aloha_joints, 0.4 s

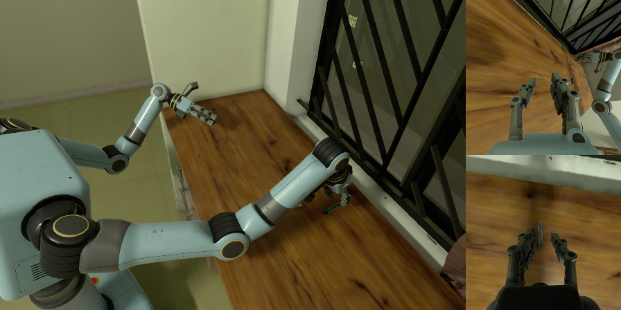R joints 83 26 59 16 -103 -5, 735 -490 65, 40 -6 -91, -17 -99 -1, 30. L joints 58 0 91 -125 86 12, 694 48 83, 43 -83 -36, -42 -54 73, 30. Torso joints 153. Camera 109 -725 741, 50 57 -65, 74 -67 -1
[1.018, -0.009, 1.588, -2.174, 1.509, 0.205, 0.29, 1.441, 0.454, 1.024, 0.272, -1.803, -0.092, 0.29, 0.153]

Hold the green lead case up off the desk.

[1.018, -0.009, 1.588, -2.173, 1.509, 0.204, 0.29, 1.627, 0.385, 0.610, 0.135, -1.700, -0.157, 0.29, 0.153]
